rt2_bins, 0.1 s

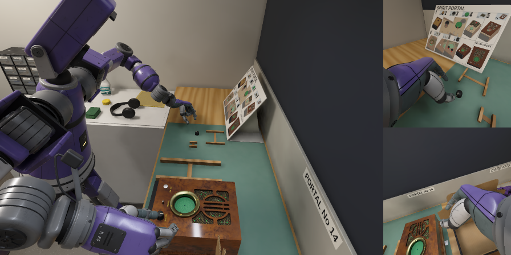R 419 -390 1254, 35 62 -71, 87 -50 0, 17, tips 15 24 125, 15 69 126, 6 44 74, -10 40 66. L 424 376 976, 45 -36 -82, -62 -78 0, 25, tips 15 -19 125, 15 -75 126, 6 -43 74, -10 -40 66. Base. Camera 483 -620 1641, -4 81 -58, 100 7 2

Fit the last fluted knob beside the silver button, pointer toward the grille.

0 128 128 128 128 128 128 209 128 128 128 128 128 128 128 128 128 128 128 128 132 124 120 132 132 136 189 128 128 128 128 128 128 128 128 128 128 128 128 128 128 128
